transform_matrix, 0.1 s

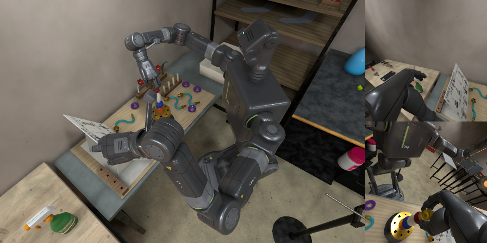R 407 -204 1186, -2 -3 -100, -39 92 -2, 19, tips 15 28 125, 24 62 125, 6 62 124, -10 43 56, -22 42 51. L 503 247 1385, 16 -45 -88, -99 -3 -16, 96, tips 15 12 123, 23 -106 124, 6 -106 125, -10 -40 66, -22 -39 60. Base. Camera 346 559 1876, -5 -59 -80, -99 14 -4
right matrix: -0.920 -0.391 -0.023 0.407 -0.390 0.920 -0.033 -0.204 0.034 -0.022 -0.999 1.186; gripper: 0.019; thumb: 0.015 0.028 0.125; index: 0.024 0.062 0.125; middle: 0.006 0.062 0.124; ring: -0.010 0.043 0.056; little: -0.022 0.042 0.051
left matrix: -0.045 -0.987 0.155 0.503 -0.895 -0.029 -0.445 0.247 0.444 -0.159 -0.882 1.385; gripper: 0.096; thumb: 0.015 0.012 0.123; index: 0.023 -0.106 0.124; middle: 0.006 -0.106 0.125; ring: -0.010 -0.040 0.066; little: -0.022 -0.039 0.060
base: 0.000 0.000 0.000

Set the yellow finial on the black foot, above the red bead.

right matrix: -0.920 -0.391 -0.022 0.407 -0.390 0.920 -0.033 -0.205 0.033 -0.022 -0.999 1.185; gripper: 0.004; thumb: 0.015 0.045 0.120; index: 0.023 0.056 0.123; middle: 0.005 0.051 0.119; ring: -0.010 0.044 0.056; little: -0.021 0.042 0.051
left matrix: -0.045 -0.987 0.156 0.503 -0.895 -0.029 -0.444 0.247 0.443 -0.160 -0.882 1.386; ring: -0.010 -0.040 0.067; little: -0.021 -0.039 0.060
